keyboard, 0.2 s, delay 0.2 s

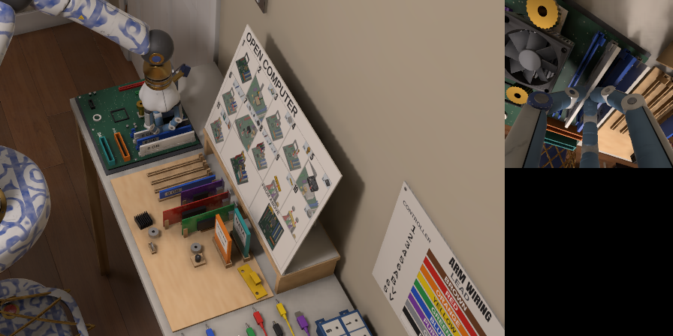R -119 1466 1268, 2 100 0, 39 -1 -92, 4, tips 0 -12 146, 7 6 145, -6 6 146. Base. Camera 1516, 5 78 62, 100 -6 0

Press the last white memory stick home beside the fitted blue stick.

> r7 z4 middle -1 0 1
